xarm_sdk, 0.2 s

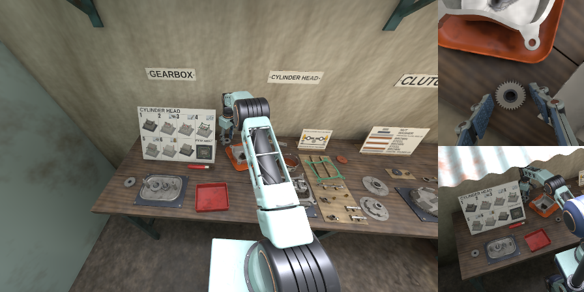R 689 125 27, 0 0 -100, -76 65 0, 67. Base. Camera 0 139 685, 69 4 -73, 5 -100 0
arm.set_servo_cartesian([688.5, 125.5, 26.9, -179.8, 0.0, -130.5])
arm.set_gripper_position(410)
base.move(0.0, 0.0, 0.0)

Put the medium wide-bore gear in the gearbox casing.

arm.set_servo_cartesian([688.3, 125.3, 24.7, -179.7, 0.1, -130.5])
base.move(-0.2, 0.2, 0.0)
